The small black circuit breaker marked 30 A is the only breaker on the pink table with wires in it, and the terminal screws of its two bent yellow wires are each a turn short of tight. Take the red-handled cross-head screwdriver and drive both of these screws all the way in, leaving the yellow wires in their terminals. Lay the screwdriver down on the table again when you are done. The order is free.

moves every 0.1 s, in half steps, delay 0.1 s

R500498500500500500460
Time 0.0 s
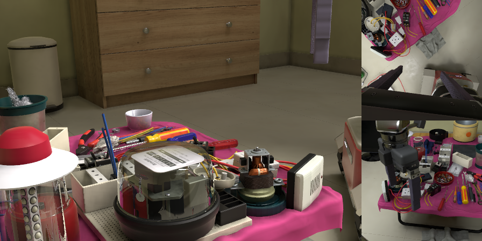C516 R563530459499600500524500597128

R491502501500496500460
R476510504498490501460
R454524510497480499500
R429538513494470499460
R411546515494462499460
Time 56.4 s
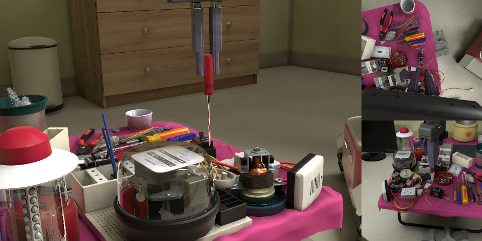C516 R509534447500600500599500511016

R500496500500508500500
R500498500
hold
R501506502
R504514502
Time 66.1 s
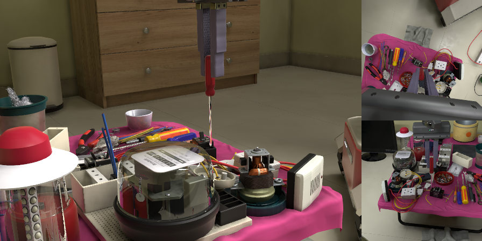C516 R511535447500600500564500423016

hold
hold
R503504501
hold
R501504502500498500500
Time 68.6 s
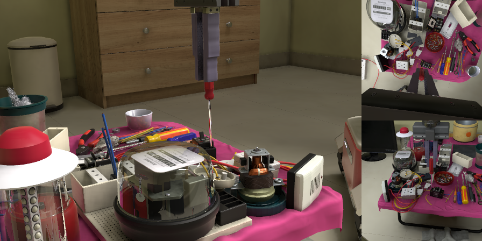C516 R508536444500600500440500580016

R511506498497400499500
R511506498499400498500
R510506500499412498500
R508506502499428498500
R508506502499438498500
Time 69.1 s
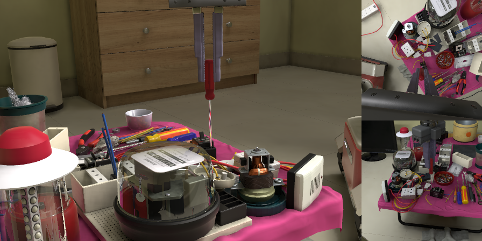C516 R510536443500600500400500506016

R508506502499440498500
R509506503499440498500
R508506504499442498500
R507506503499458498500
hold
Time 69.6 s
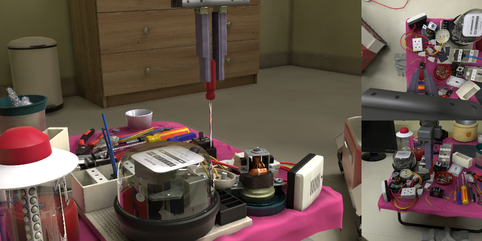C516 R511536443500600500411500455016

hold
hold
R505506504500478500500
R508506504500456500500
R509506506500446500500
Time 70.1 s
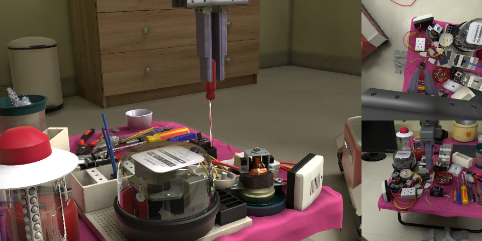C516 R511536443500600500417500443016

R506506505502446499500
R506506505501444497500
R506506505501448497500
R506506505500466500500
hold
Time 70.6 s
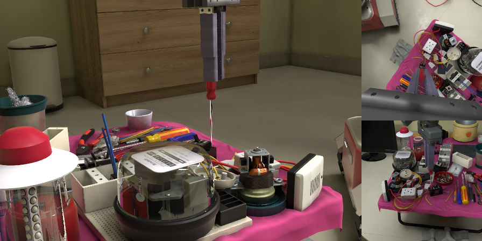C516 R512536444500600499452500412016

hold
hold
R502506503502484499500
R502506503502470499500
R502506503502464499500
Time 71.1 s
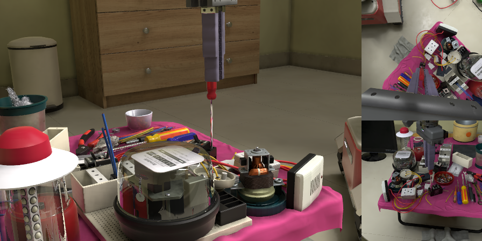C516 R512536444500600499460499408016

R503506505500464500500
R502506503500476500500
hold
hold
hold
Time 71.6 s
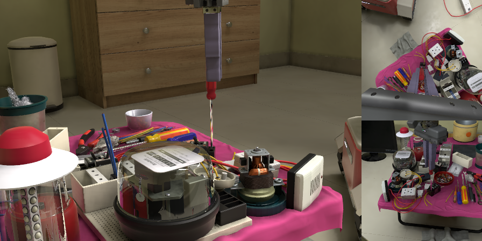C516 R512536445501600500482500402016

R503506501501514502500
R502504499501528502500
R502504499500536500500
R500500500500534500500
R500486500500522500500
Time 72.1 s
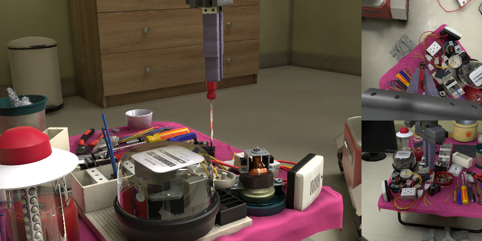C516 R512536445500600500466500406016

R500470500501516502500
R496458498501542502500
R495458496502576499500
R487468502500594500500
R477480506498600504500
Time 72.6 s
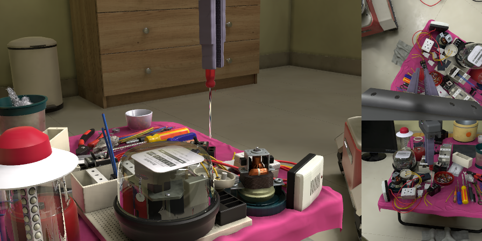C516 R511530444500600500435500424016

R470490513496602508500
R465496517492602510500
R462498522489604512500
R461500527485604513500
R459498528482604513500
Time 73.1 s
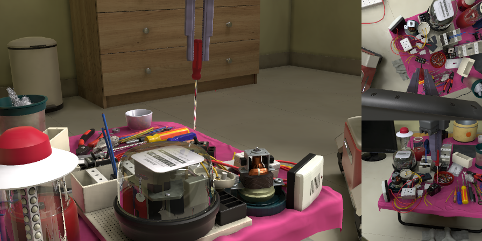C516 R503528448492600497400492505016

R463498528479604512500
R468500524478604508500
R478508520478602503500
R483520514478590500500
R485540506487554499500
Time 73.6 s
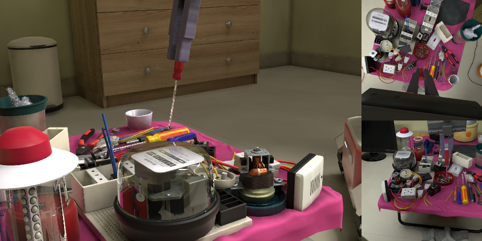C516 R495529455479598493446495584016

R483554497496518501500
R487556495
R489546495
R493532497
R499518498
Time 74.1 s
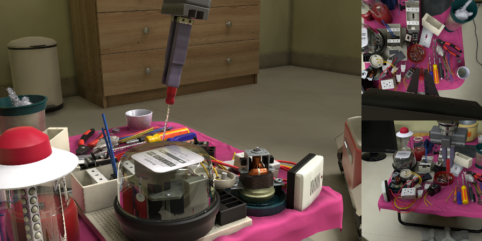C516 R491541455477597492467500594016

R499506498
hold
hold
R508506502500500500508
R516508506
